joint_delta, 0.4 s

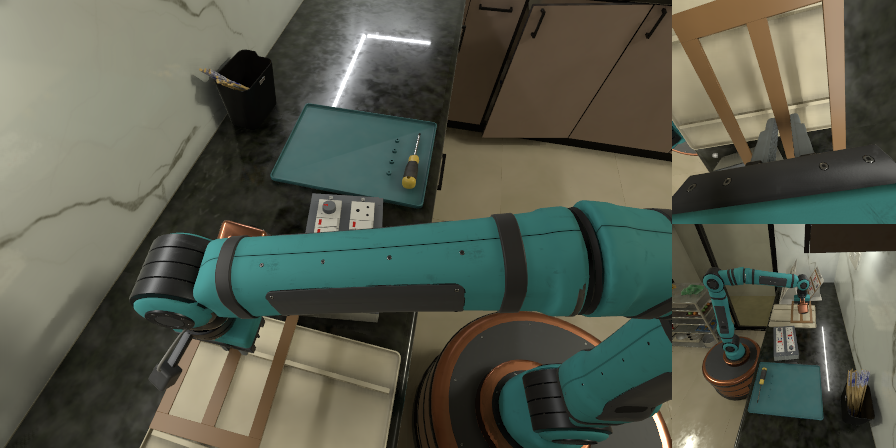R joints 0 4 98 0 78 99, 695 -4 116, 0 1 -100, 99 -17 0, 19. Base. Camera 513 157 692, 6 -57 -82, -100 -6 -3

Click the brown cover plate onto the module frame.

R611440566496496347481 B500500500
